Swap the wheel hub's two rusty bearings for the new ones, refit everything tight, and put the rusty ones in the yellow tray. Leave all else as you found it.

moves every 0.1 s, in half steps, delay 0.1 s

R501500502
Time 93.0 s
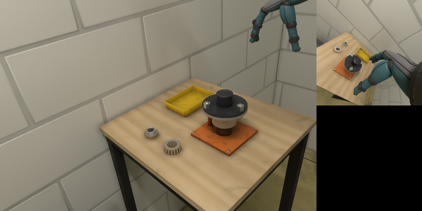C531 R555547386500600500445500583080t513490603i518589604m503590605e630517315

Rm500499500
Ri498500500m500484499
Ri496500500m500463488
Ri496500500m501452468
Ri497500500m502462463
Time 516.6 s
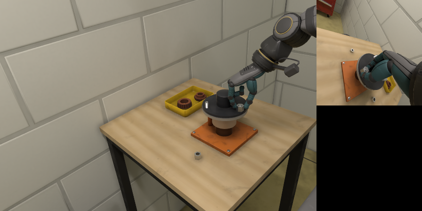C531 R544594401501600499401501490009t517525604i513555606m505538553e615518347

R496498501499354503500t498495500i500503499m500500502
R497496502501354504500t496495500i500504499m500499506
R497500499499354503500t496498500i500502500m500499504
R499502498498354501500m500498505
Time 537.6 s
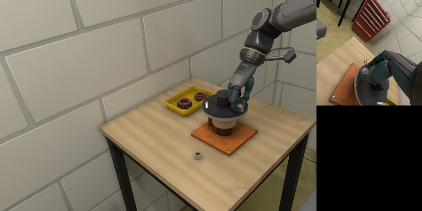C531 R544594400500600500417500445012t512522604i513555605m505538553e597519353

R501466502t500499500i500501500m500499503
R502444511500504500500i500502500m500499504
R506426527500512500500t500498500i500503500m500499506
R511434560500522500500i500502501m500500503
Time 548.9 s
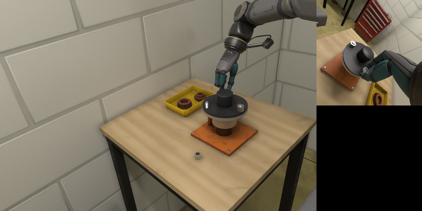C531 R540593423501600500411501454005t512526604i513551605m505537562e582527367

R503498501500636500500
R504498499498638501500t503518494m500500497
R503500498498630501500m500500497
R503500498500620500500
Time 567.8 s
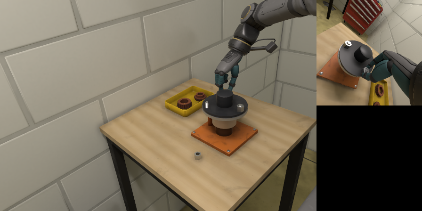C531 R540594423501600500403500476004t512527604i513551605m506537556e587523362

R504500499500634500500
R503500498500626500500
R503500498500612500500t503517494m500501498
R502498499501600502500
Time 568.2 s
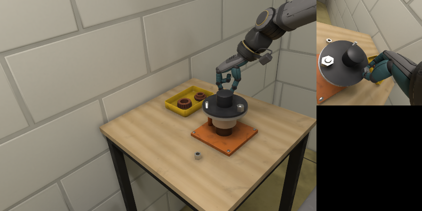C531 R541594423501600499412501548004t512528604i513552606m506537554e602518351

R501498497503590501500
R499498498503586501500
R499500498502588499500
R499500498502594499500
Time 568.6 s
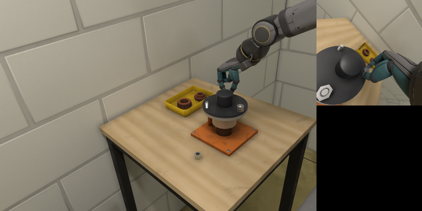C531 R541594423499600499453501588004t512528604i513552606m506538553e606518348

R500498500502584499500
R500498500502556499500
Rt502509498i502489497
Rt500501500i500499500
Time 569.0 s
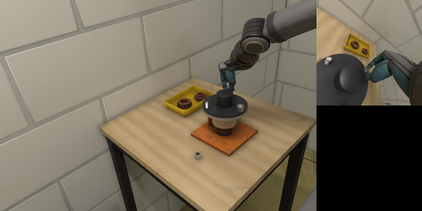C531 R541594422499600500482500598005t512528604i513553606m506538553e603518348

R500498500502486499500t500499500i500501500
R500500500499454498500t500499500i500501500
R501500502499426498500t500498499i500501499
R499500503500414500500t500497500i500502500
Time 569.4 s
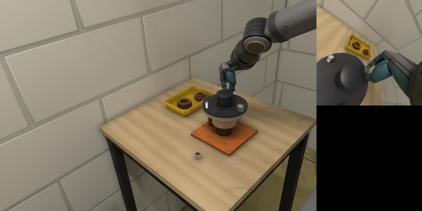C531 R541594422500600499457501590008t511526604i512556606m506538553e605518348

R501498504501414502500t501495500i500503499m500500502
R501498504501416502500i500503499m500500505
R501498504500414500500i500502499
R498498504500404500500i500501500m500500505
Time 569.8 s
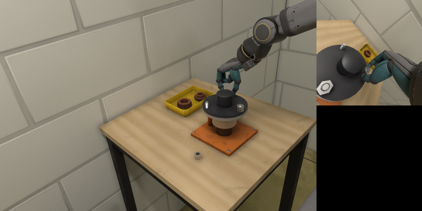C531 R541594422501600499424501565013t512522604i512558605m506537557e605518349

R495498503501394502500i500499500m500500504
R493496504502382503500m500499503e412518544
R495496503501370504500i500499500m500499503
R494496502501360504500m499500502
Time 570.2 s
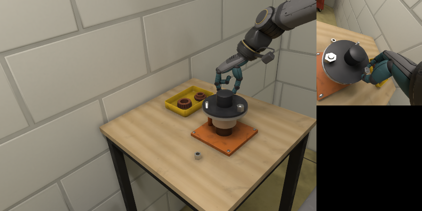C531 R541594423501600499400501506013t512522604i513558605m506537561e593520356

R496498501499356503500
R497502499498380501500t500504500i500496500
R502502499498424501500t501509500i501490500
Rt501503500i501497500
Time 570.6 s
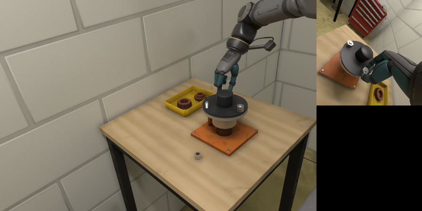C531 R540594423501600500420500440009t512525604i513555605m505537562e580528368

Rt500498500i500499500
R500500500500522500500t500503499i500495499
R500500500500568500500t501510497i501489497m500500498
R501498502500610500500t502517495i503483494m500500497
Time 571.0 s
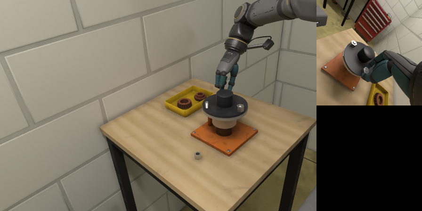C531 R540594423500600500411500454006t512526604i513552605m505537561e582527367

R504498499500636500500t502517495i503484494
R504498499498638501500t503515496i502486495m500500497
R505500497498632501500t504516495i502485494
R505500497500620500500t506514495i502485494m500500497
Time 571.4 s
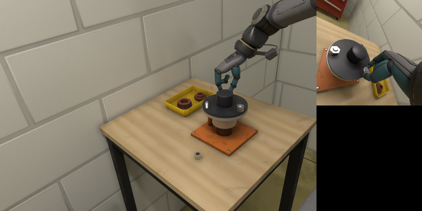C531 R541594423501600499404501529003t509529604i514551605m505537558e596519354

R502500496500608500500
R499500496503598501500i501483493m501500498
R497498495501590502500m501500498
R497498495503588501500
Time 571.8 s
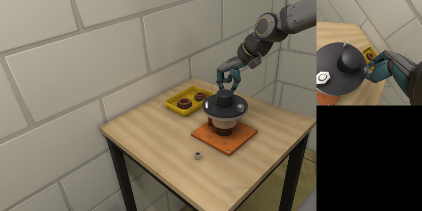C531 R541594423500600499435501576003t510529603i513552605m506537556e606518349

R497498495501592502500t506512496i503484494m500500498
R498498497503596501500
R496498498503576501500
Rt505510496i502487495m500500499
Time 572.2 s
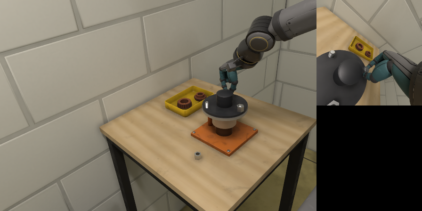C531 R541594423499600499475501597003t511529603i513552605m506537554e604518348

R496498501502518499500t502505499i501494499
R496498501502502499500t499500500i500501500m500500501
R496498501500474500500t500499500m500500501
R497500499499442498500t501499500i500502500
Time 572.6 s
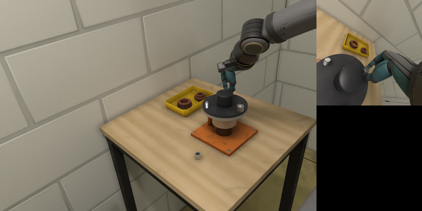C531 R541594422499600500475500597006t509527603i513555605m506537554e603518348

R498500501499418498500t501498500i500502500
R499500503500412500500t501497500i500502500
R501498504501414502500i500501499
R501498504501414502500m500500501
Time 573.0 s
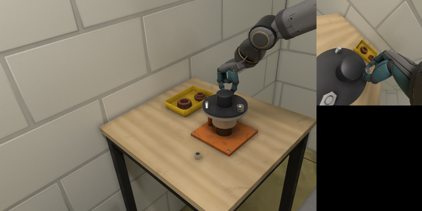C531 R541594422500600499433501574010t510525603i513557605m506537555e606518349

R499498503500410500500t501498501m500499504
R497498502501400502500t502497501m500500505
R495496503501386502500i500500501m500500505
R493496504501372504500t502498500m500500502
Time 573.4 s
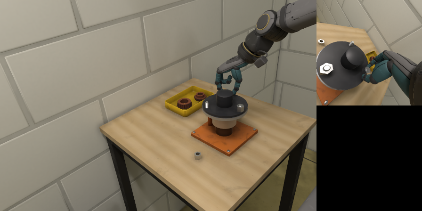C531 R541594423502600499403502525012t512522604i513558605m506537560e599519352

R493496504501362504500t501499500m499500502
R496500501499356503500m499500502
R497500499499362503500t500503500i500496500
R502502499498402501500t500505500i500494500m500500502
